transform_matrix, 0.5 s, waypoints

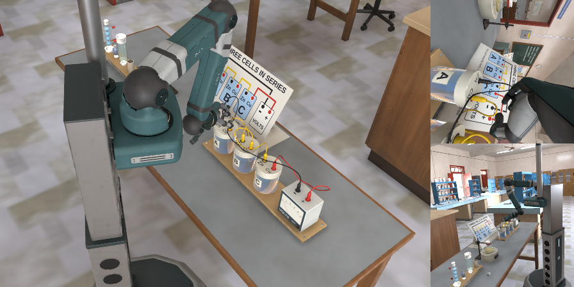R 388 273 197, 83 6 -56, 5 98 19, 12, tips 17 28 106, 18 66 108, 7 43 74. Base. Camera -8 -966 1293, 19 70 -69, 97 -22 5
matrix: -0.557 0.052 0.829 0.388 0.184 0.981 0.061 0.273 -0.810 0.186 -0.556 0.197; gripper: 0.012; thumb: 0.017 0.028 0.106; index: 0.018 0.066 0.108; middle: 0.007 0.043 0.074
base: 0.000 0.000 0.000

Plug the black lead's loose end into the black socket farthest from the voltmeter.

matrix: -0.662 0.474 0.581 0.417 0.581 0.814 -0.002 0.227 -0.474 0.336 -0.814 0.227; index: 0.018 0.067 0.108
